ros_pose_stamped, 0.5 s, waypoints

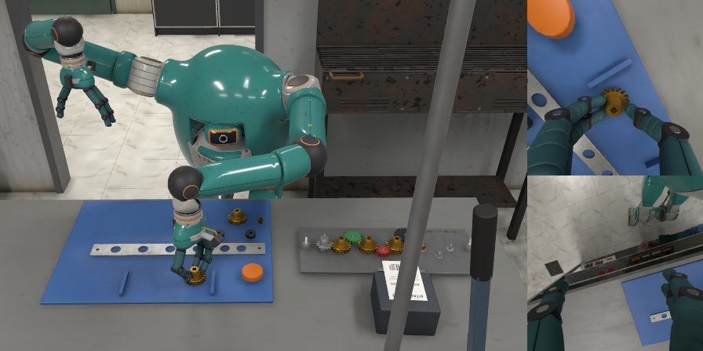R 301 -319 211, 0 0 -100, 0 100 0, 126, tips 0 -75 146, 12 74 147, -12 74 147. L 616 95 39, 2 0 -100, 95 -32 2, 26, tips 0 22 145, 12 -21 147, -12 -21 146. Base. Camera 1439 471 902, -80 -21 -56, -25 97 0
right_pose: {position: {x: 0.3009, y: -0.3192, z: 0.2107}, orientation: {x: 0.000, y: 1.000, z: -0.001, w: 0.002}}
right_gripper: {position: 0.1261}
right_thumb: {thumb_x: 0.0000, thumb_y: -0.0749, thumb_z: 0.1456}
right_index: {index_x: 0.0115, index_y: 0.0737, index_z: 0.1467}
right_middle: {middle_x: -0.0115, middle_y: 0.0737, middle_z: 0.1467}
left_pose: {position: {x: 0.6157, y: 0.0953, z: 0.0390}, orientation: {x: 0.813, y: 0.582, z: 0.006, w: 0.006}}
left_gripper: {position: 0.0260}
left_thumb: {thumb_x: 0.0000, thumb_y: 0.0222, thumb_z: 0.1452}
left_index: {index_x: 0.0115, index_y: -0.0210, index_z: 0.1467}
left_middle: {middle_x: -0.0115, middle_y: -0.0209, middle_z: 0.1464}
base: {forward: 0.0000, left: 0.0000, turn_left: 0.000}

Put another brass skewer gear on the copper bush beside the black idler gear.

right_pose: {position: {x: 0.3007, y: -0.3198, z: 0.2104}, orientation: {x: 0.000, y: 1.000, z: 0.000, w: 0.000}}
right_index: {index_x: 0.0115, index_y: 0.0736, index_z: 0.1468}
right_middle: {middle_x: -0.0115, middle_y: 0.0736, middle_z: 0.1468}
left_pose: {position: {x: 0.6158, y: 0.0955, z: 0.0389}, orientation: {x: 0.815, y: 0.579, z: 0.007, w: 0.004}}
left_gripper: {position: 0.0170}
left_thumb: {thumb_x: 0.0000, thumb_y: 0.0182, thumb_z: 0.1452}
left_index: {index_x: 0.0115, index_y: -0.0160, index_z: 0.1467}
left_middle: {middle_x: -0.0115, middle_y: -0.0170, middle_z: 0.1464}
base: {forward: 0.0001, left: -0.0002, turn_left: 0.000}
